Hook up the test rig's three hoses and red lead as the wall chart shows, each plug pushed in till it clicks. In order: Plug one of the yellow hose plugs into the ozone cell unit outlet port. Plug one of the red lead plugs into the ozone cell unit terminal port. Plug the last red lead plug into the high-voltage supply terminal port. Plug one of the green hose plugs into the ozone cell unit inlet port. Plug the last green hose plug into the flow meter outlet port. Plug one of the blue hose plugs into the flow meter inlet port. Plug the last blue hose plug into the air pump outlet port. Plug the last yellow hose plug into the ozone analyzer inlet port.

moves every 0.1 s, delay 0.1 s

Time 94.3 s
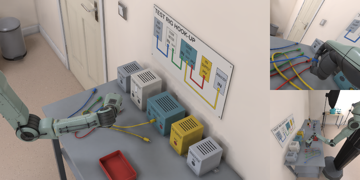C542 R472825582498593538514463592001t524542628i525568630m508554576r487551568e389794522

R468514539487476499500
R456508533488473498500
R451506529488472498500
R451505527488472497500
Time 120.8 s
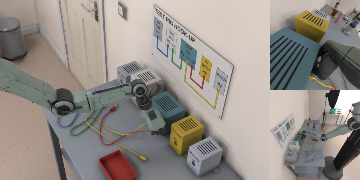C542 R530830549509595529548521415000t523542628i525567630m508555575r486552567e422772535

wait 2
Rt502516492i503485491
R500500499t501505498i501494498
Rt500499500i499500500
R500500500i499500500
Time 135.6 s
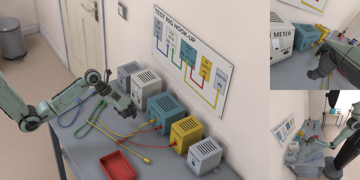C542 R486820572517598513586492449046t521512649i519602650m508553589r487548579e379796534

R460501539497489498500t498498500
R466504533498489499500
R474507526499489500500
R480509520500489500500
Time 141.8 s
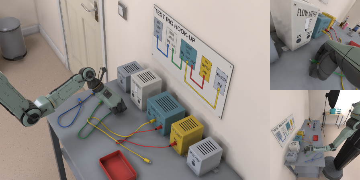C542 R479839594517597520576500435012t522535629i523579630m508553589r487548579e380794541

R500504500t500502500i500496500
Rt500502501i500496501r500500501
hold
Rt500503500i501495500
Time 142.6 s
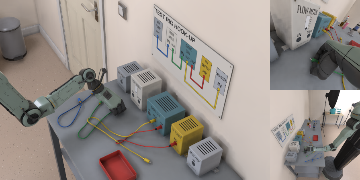C542 R479840594517597520576500435003t522539629i525570631m508553589r487548580e380794541

R500494499t501512493i502488492m500500496r500500496
R501486499t503520488i504481487
R502476498t503520489m500500496r500500496
R503469496499501500500t502517492i503483491m500500496r500500497
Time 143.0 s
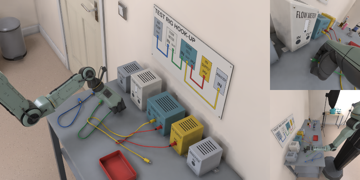C542 R479836593517597520576500435000t522541627i525568629m508553586r487548576e380794541

R508466487499503500500t502513495i503487494m500500496r500500497
R516468476499505499500t502514494i502486493m500500496r500500497
R525481462499509499500t503516492i501484491m500500496r500501497
R530495453498512498500i500485491m500500496r500501497
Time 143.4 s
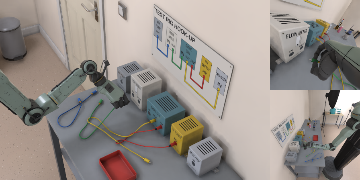C542 R486822582520597517570498429000t521541628i525568630m508553580r487549572e385793541

R530505456498513498500t503514493i503487492m500500497r500501497
R528510464498513499500i503486492m500501497r500501497
R523512473498512499500t503517492i502484491
R517512481499510499500t504519490i499483489r500501498
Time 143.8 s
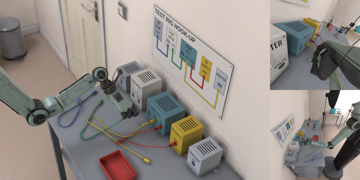C542 R498826566523597511556496417000t521541628i530567630m508554576r487550569e391791540

R511509489499507499500t505521489i499481488r500502499
R507506494499505499500
Rt505519490i503482489m500500499
Rt504515493i503486492m500501498r500501499
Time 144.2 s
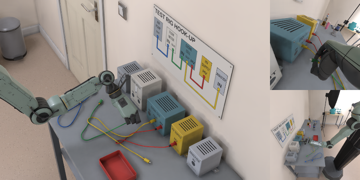C542 R502828562525596508549495413000t522541628i525567630m508554576r487552568e394789540

Rt503511495i502490494r499501498
Rt503509496i502492496
Rr500499500
Rt502509496m500499501
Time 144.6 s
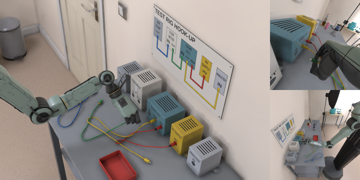C542 R501828562525596508549494413002t523541628i525568630m508555574r486553566e394789540

hold
hold
hold
R506501503500501501500
R512502506499501502500
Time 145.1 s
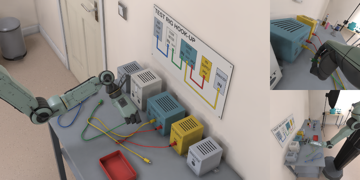C542 R501828562525596508549494413001t523541628i525568631m508554575r486552567e394789540

R517502510498501503500t502510495i501490494r500500501
R520502512498502503500t502509496i501491495
R519500512t501510495i501490494
R515500509500500501500t501513494i502488493
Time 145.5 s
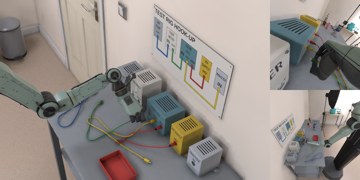C542 R509830567521598505547494412001t524541628i525568630m508554575r486552567e405782547

R510500506t502515493i503486491
R507499504500500500500t503517492i504484490
R505499503t503516492
R505500503t502512495i502488494m500501499r500501499
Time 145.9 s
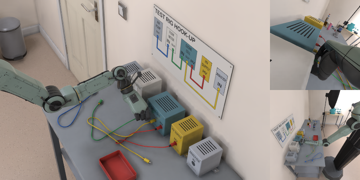C542 R514829569521598505547494412000t523541628i525568630m508554575r486552568e409778549

R505501503t502508497i502491496
R505499503r500500499
R505499504t502510496i502490494m500500501
R506500506t502512494i502488492r500499501
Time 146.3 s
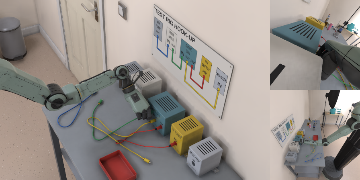C542 R515830570521598505547494412002t523541628i525568631m508555574r486553567e410777550

R507500507t503515493i503485491
R507500507t504517492i504484490
R507499507t504518491i504482489
R508499508t505520490i505480487
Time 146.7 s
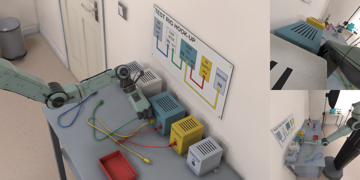C542 R516830571521598505547494412001t521542627i524568630m508555575r486552567e412776551

R508500508t504520489
R506500507
Rt504519490
hold
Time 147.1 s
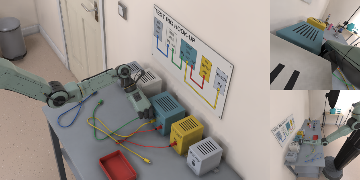C542 R517830571521598505546494412000t521543627i524568630m508555575r486552568e413775551

hold
R503499503
R500499500
R499500498
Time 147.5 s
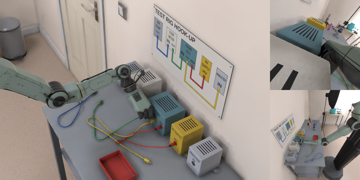C542 R517830571521598505547495412000t521542627i524568630m508555575r486552568e412776551

R498500498
hold
hold
R499500499t502515492i503484491
R500500499t501505498i501494498
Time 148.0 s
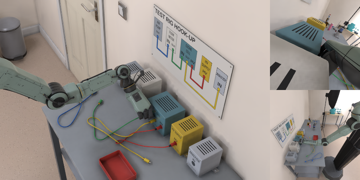C542 R517830571521598505547495412000t522542627i525568630m508555575r486552568e412776551

R500500500t500499500i499500500
Ri499500500
R500500500i500501499
R499499499t500500499i500501499
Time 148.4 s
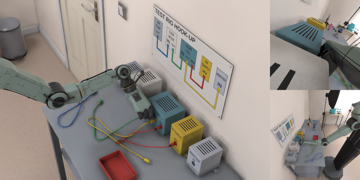C542 R517830571521598505547494412003t522540628i524569631m508555575r486552568e412776551

R496495497t500498499i499503499
R492490496t500494500i499507499m500499504r500499503
R484486496500499500500t500494501i499507500m500499507r500499506
R476484498501496500500t500498502i499503501r500499506
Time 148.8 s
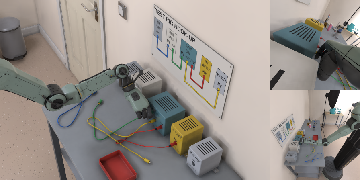C542 R513826569521598505548495412011t522535628i524576629m508554579r486551570e408779549

R466488507501491500500t500497501i499504501m499500507r500499507
R458493518501487500500i499504500m499500506r500499506
R452496525502484500500m500499506r500498505
R449497528502482500500m500499504
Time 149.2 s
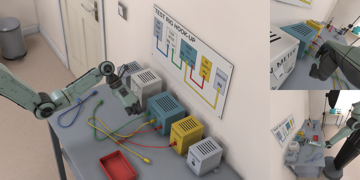C542 R496821576520597511563496422015t522532628i523580630m508553587r486549578e393789544

R447498529502482500500
R448498528502482501500
R448499528503481501500
R449502528503481502500
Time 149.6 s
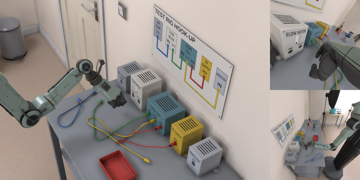C542 R476820587517597518579497439016t522532629i523581630m508552589r486548579e380794540

R456510524502483502500
R465518520501485501500
R475523514501488501500
R484521508501491501500
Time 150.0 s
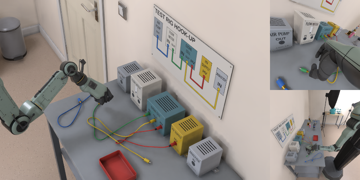C542 R458826597511597523592499460016t522532629i523581630m508552589r486548579e368798533

R491516504501494501500
R495509502
R498504501501499500500
hold
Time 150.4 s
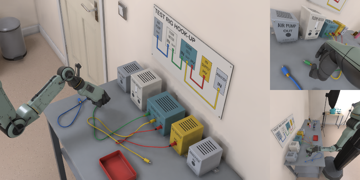C542 R454832599509597525594500467016t522532629i523581630m508552589r486548579e364799529

hold
hold
R500503504500502500500
R500507508499503500500
R502510511499502500500
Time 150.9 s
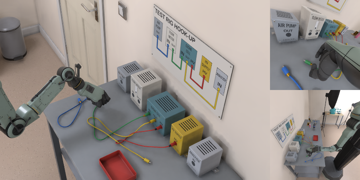C542 R454832600509596525594500466016t522532629i523581630m508552589r486548579e364799529

R503511511i500499500
R503511508t500502500i500498500
R502510505t500501500i500499500
R501508502t500504500i500496500
